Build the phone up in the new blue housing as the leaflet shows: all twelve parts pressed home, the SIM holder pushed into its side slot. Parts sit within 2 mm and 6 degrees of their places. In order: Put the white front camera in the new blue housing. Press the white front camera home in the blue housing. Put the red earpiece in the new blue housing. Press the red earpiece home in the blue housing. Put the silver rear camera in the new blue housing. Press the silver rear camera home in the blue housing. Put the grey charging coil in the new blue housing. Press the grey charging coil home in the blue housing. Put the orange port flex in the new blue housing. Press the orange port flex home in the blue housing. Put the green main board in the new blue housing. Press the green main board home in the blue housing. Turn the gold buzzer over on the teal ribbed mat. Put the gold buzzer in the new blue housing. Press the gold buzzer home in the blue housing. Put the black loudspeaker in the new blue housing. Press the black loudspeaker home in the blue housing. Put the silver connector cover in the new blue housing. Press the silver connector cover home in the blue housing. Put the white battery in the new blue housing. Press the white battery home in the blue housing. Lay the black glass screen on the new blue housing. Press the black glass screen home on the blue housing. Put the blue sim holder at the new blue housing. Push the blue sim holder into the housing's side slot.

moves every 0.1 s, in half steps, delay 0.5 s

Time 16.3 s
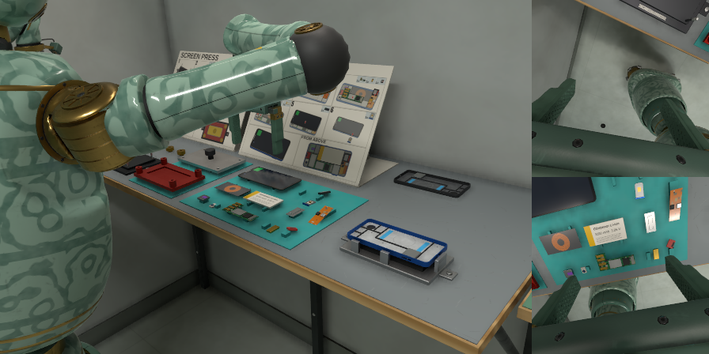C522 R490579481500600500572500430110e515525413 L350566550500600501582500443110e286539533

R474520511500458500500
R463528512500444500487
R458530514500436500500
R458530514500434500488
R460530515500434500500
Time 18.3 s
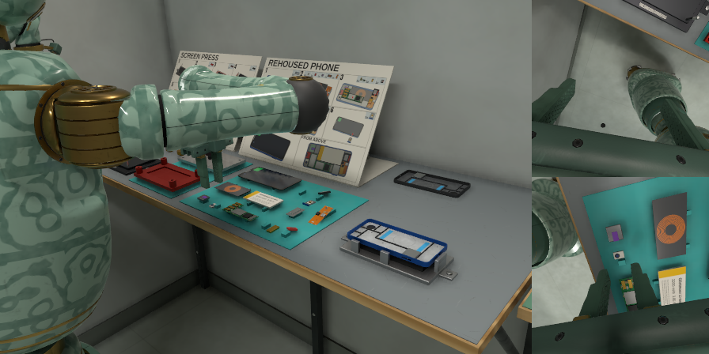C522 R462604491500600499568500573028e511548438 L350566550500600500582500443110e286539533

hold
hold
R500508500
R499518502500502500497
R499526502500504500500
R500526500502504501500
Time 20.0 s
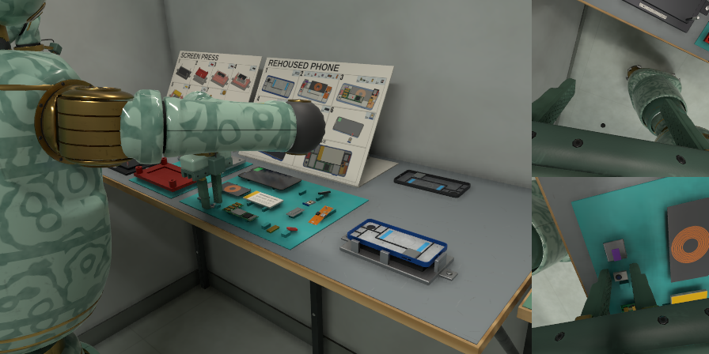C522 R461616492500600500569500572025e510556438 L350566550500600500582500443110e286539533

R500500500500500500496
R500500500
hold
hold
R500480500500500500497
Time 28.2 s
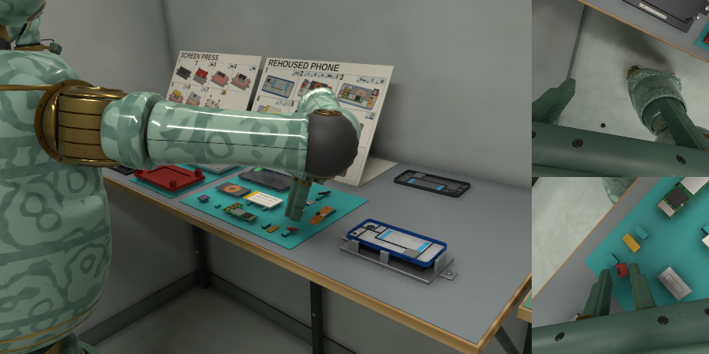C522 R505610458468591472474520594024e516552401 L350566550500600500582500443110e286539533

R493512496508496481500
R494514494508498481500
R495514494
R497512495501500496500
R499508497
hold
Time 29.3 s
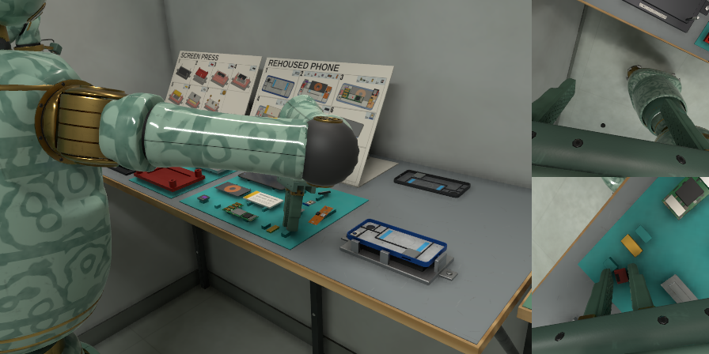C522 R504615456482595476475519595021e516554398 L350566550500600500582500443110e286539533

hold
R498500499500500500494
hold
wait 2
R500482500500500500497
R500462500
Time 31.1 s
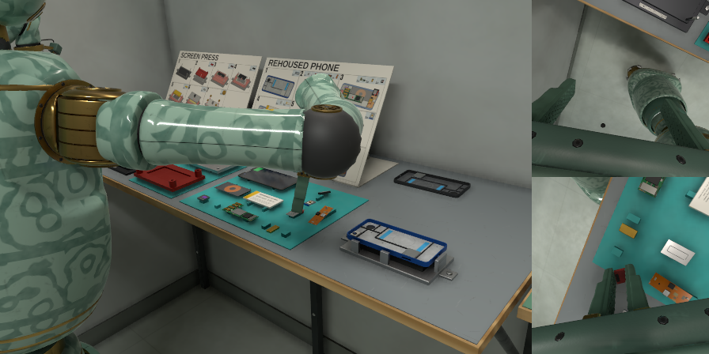C522 R509604455473595486520519596014e515548389 L350566550500600500582500443110e286539533

R530500491499568497500
R533500487495568494500
R533498487490566491500
R533500487487566490500
R534500485487566490500
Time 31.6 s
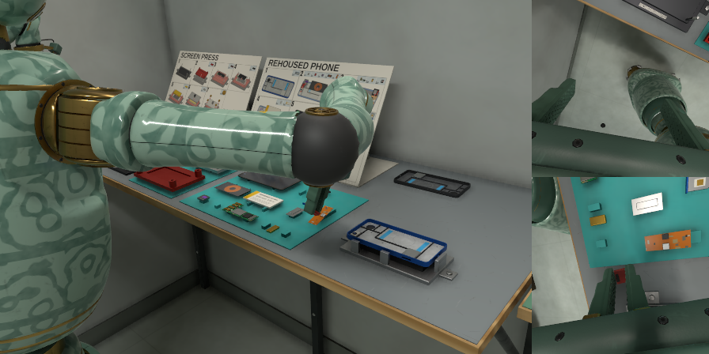C522 R516604453470595503568520570014e513546382 L350566550500600500582500443110e286539533

R534500485487566490500
R534498485487566490500
R530498484487566490500
R528500486487566490500
R523500488487566490500
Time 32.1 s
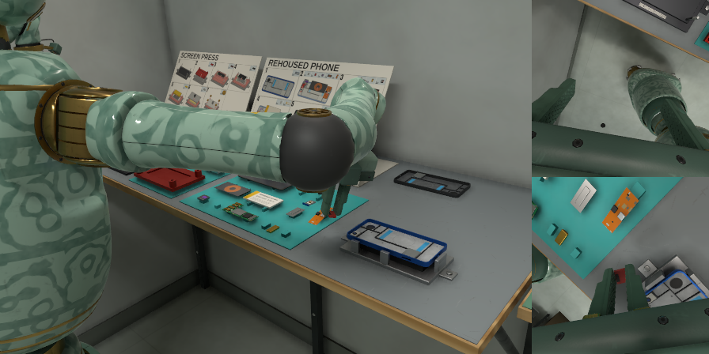C522 R526604449483598512598516510014e510545375 L350566550500600500582500443110e286539533

R518502489486562491500
R520506489491540495500
R520510489497516497500
R513508493
R505502497500500500500
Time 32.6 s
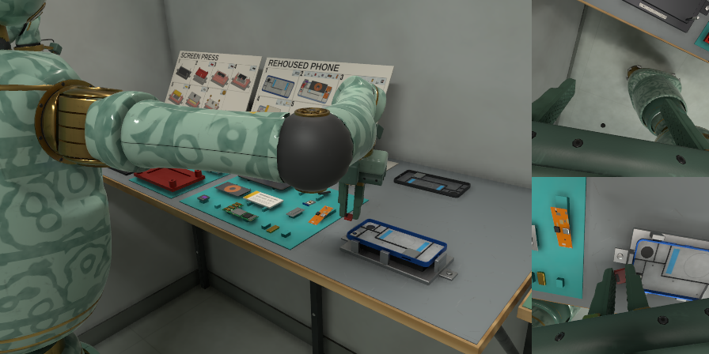C522 R533604446496600507590506456014e510545374 L350566550500600500582500443110e286539533

R500500500
R498500499500500500500
hold
R498504499
R498508499
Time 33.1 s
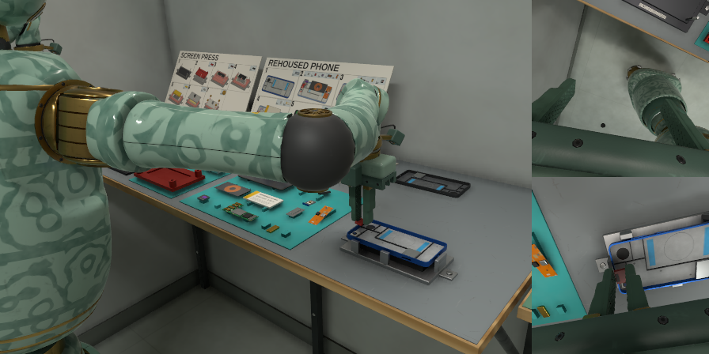C522 R538606443502600500573499431014e510545376 L350566550500600500582500443110e286539533

R500510500
R500510500
hold
R498500499500500500505
hold
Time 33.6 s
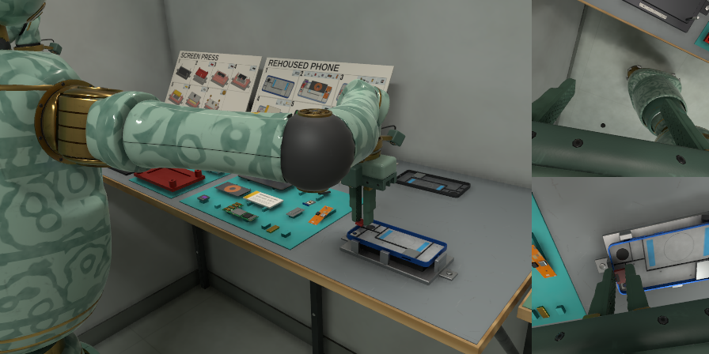C522 R538607443501600500573499431014e510545376 L350566550500600500582500443110e286539533

hold
hold
hold
R501496498
R501494498
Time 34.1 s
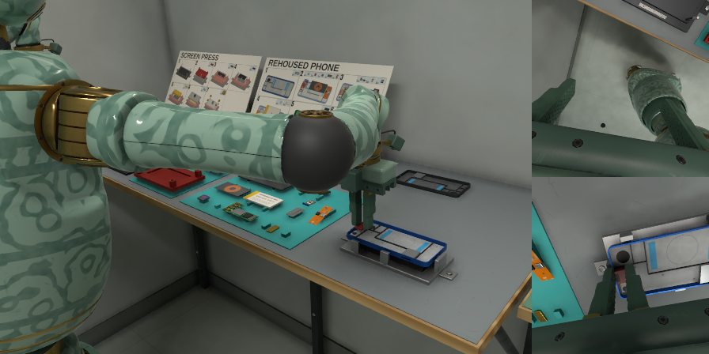C522 R538609443501600500573499431018e510546376 L350566550500600500582500443110e286539533

R500496492499502502500
R502498486499504502500
hold
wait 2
R501500498500500500481
hold
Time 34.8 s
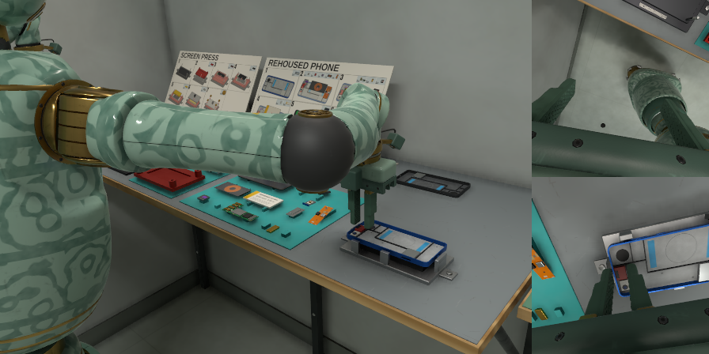C522 R538608442501600500572499431019e510545375 L350566550500600500582500443110e286539533

hold
R498498499
hold
hold
hold
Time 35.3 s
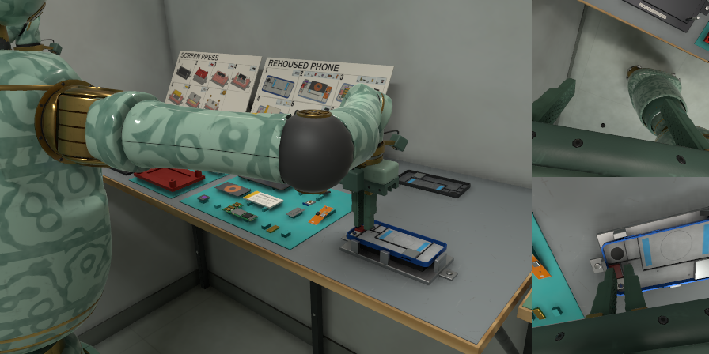C522 R538608441500600500571500430000e510545375 L350566550500600500582500443110e286539533

R500504500
R500508500
R500510500
R501512498
R499512497
R499516497
R499516497499500502500
R498514499
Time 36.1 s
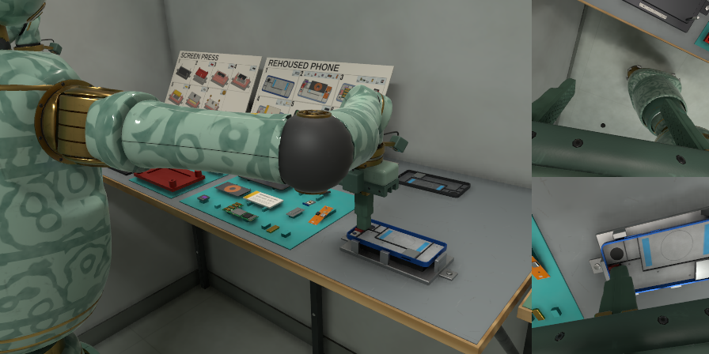C522 R538609441500600500571500430000e510545375 L350566550500600500582500443110e286539533

hold
hold
R498496499
R493480502499500502510
R471470518500500500506
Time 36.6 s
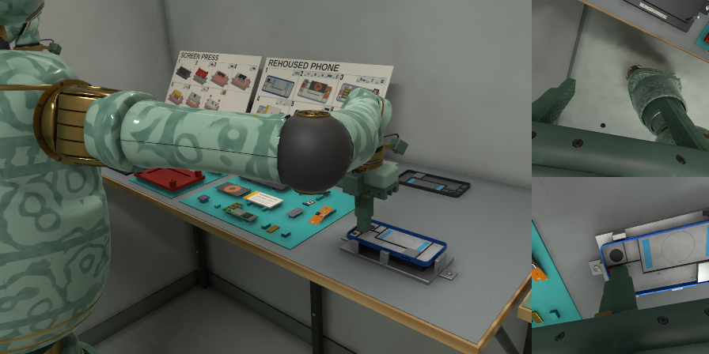C522 R538610441501600501571500430000e510545375 L350566550500600500582500443110e286539533

R439468540
R423480552500500500506e513492527
R415494559499500502508e515496538
R410498562
R406500561499498502504
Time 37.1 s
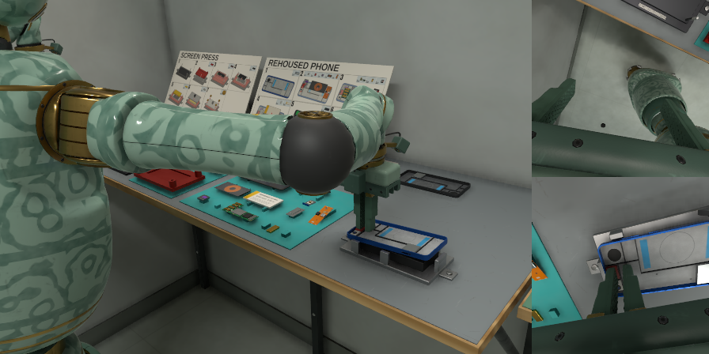C522 R538608441500600500571500430010e510545375 L351566550500600500582500443110e286539533

R405498563
R405500563500500500504
R407500563
R410500562502498501504
R407498563
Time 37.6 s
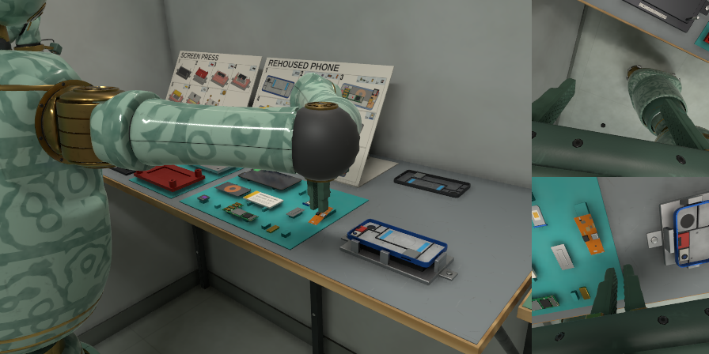C522 R516604456500600500571500430014e513545383 L350566550500600500582500443110e286539533

R405498563501500503504
R405498563499500502500
R407500563500500500503
R407498563
R410500560501500503503
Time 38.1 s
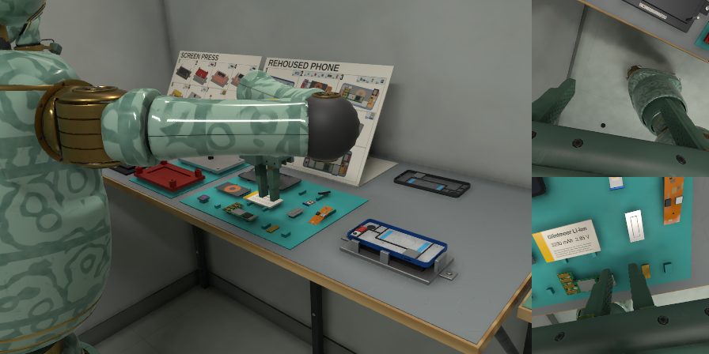C522 R492604473501600500572499431022e517547403 L350566550500600501582500443110e286539533

R418508554501498503500
R431518546
R458524529
R483524514
R497516501
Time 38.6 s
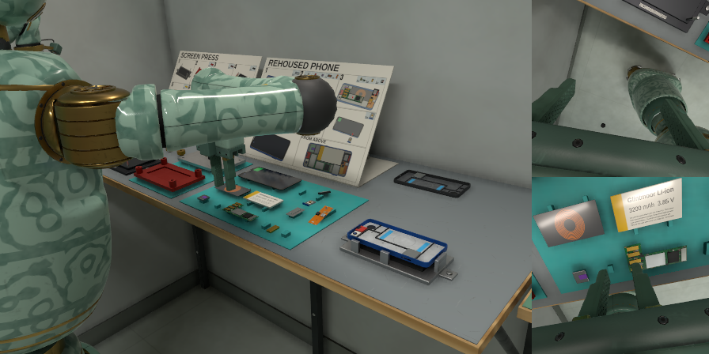C522 R468604490501600499572499430032e513546431 L350566550500600501582500443110e286539533

hold
hold
R500500500
R500502500500500500497
R501510498
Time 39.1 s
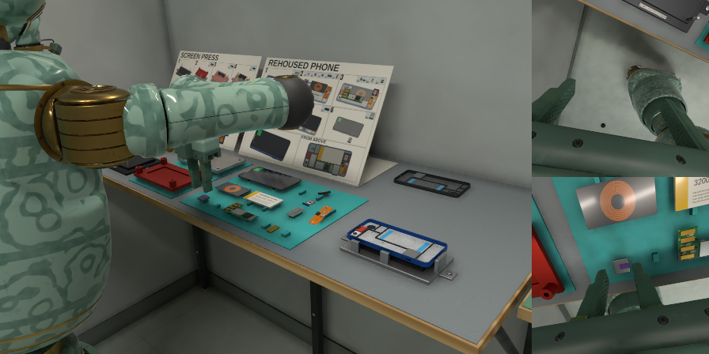C522 R456609499500600499572500431032e506549447 L350566550500600500582500443110e286539533

R499518497
R499522497501502498500
R501518498
R501510498
Re501512496
hold
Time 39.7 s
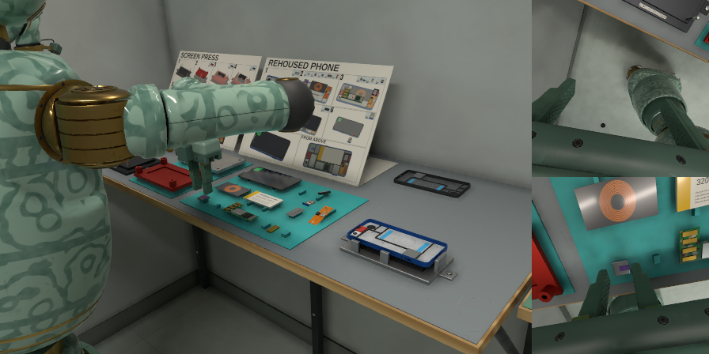C522 R456610499500600500572500431029e506549447 L350566550500600500582500443110e286539533

R500500500500500500497
R500498500
hold
R500498500500500500497
hold
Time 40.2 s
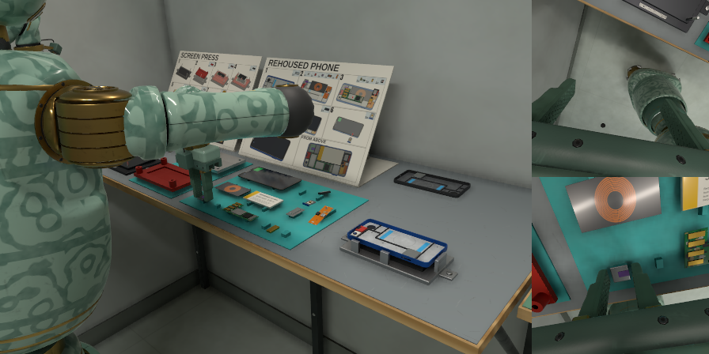C522 R456614498500600500572499430029e506553447 L350566550500600500582500443110e286539533

hold
R499500497500500500495
hold
hold
R500498500
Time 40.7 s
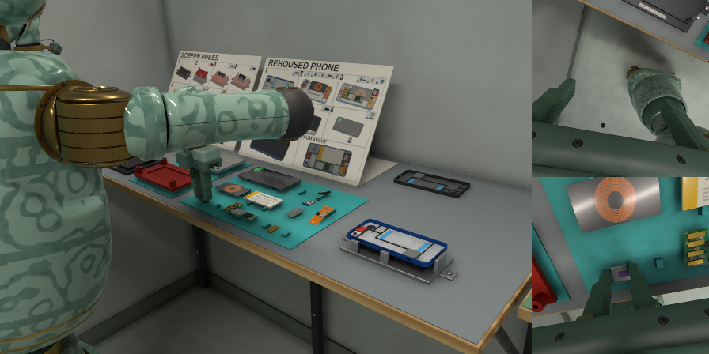C522 R456614498501600500572499430023e506553447 L350566550500600500582500443110e286539533

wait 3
R500482500
R503462497
R516452490
R532454478
R560470462499500502500
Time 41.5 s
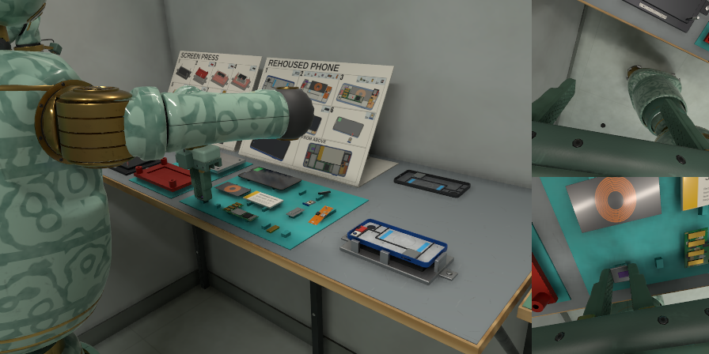C522 R456614498500600500572499430021e506553447 L350566550500600500582500443110e286539533

R583488448
R596500442
R598500440
R598500442498500499500
R598500440
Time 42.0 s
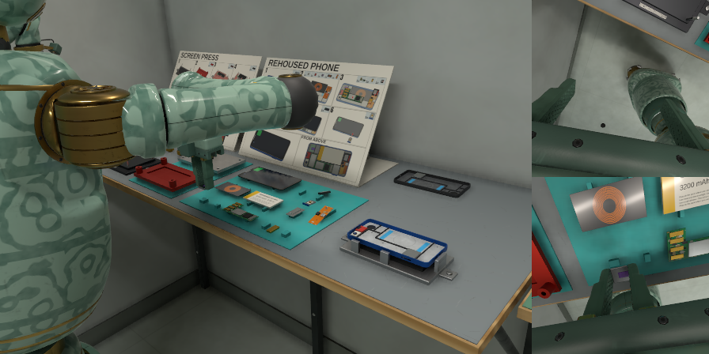C522 R459606497501600500572500430021e508546444 L350566550500600500582500443110e286539533

R598502440
R598500440
R598500440497502501500
R598500440
R598500442
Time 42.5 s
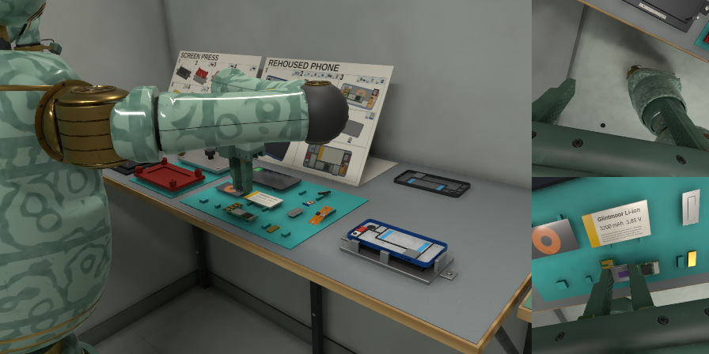C522 R483604482499600500572501430021e516546418 L350566550500600500582500443110e286539533

R598498440
R596500440
R596500442500500500500
R590500446
R582502452498500499500
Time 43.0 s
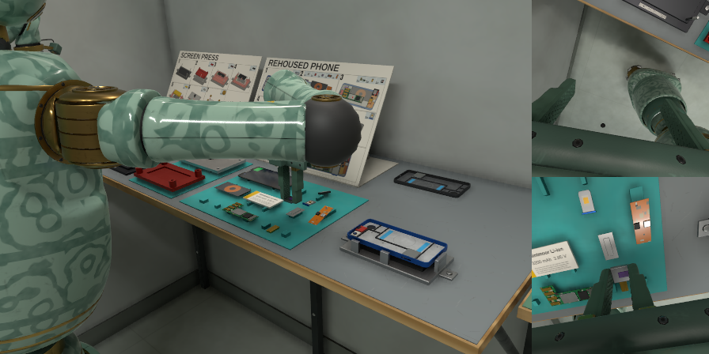C522 R509604466498600499571501430021e516546395 L350566550500600500582500443110e286539533

R559508466
R534512479
R513508492
hold
hold
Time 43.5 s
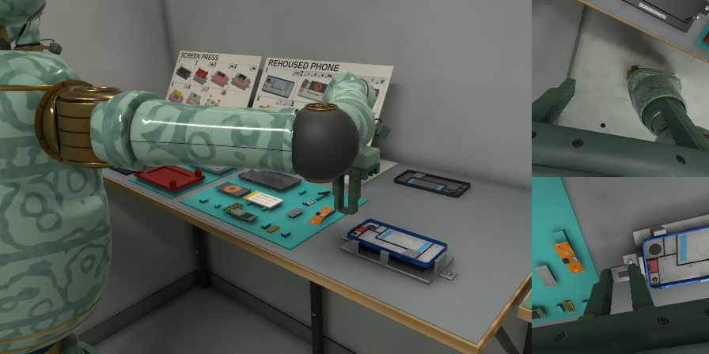C522 R534604451497600499571501430021e513545382 L350566550500600500582500443110e286539533

hold
hold
R500504500499502502500
R500508500
R500510500
R500508500
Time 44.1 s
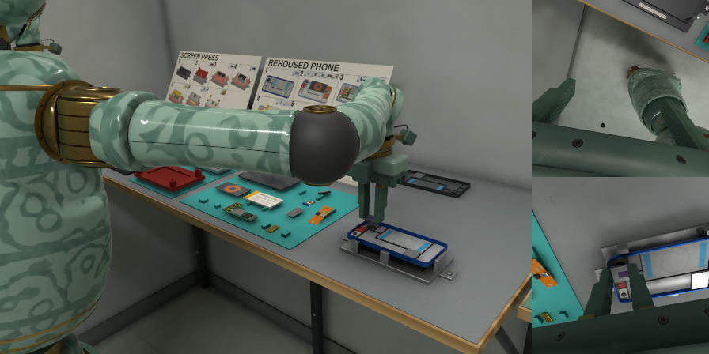C522 R542606445498600498571500430021e512546381 L350566550500600500582500443110e286539533

hold
R500500500500500500510
R500500500500500500505
hold
hold
R499498497
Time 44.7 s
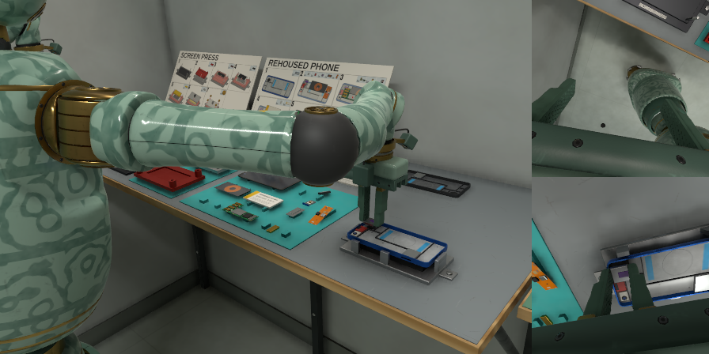C522 R542608445497600498571501429021e513546382 L350566550500600500582500443110e286539533

R499496497
R500494500
R500494500503500497500
R498496499506498494500
R498498499
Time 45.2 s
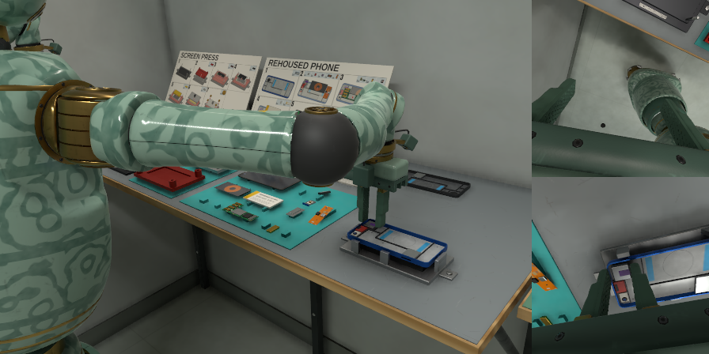C522 R543609445497600498571501429026e513546382 L350566550500600500582500443110e286539533

hold
hold
R500500500500500500474
hold
hold
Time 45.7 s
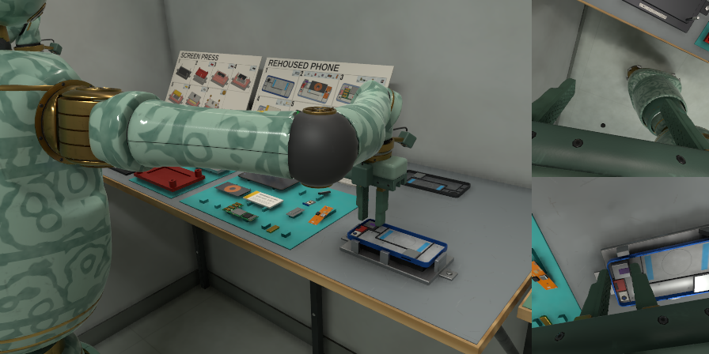C522 R542608445500600500571501430026e512546380 L350566550500600500582500443110e286539533

hold
hold
hold
R499502497
R501506498
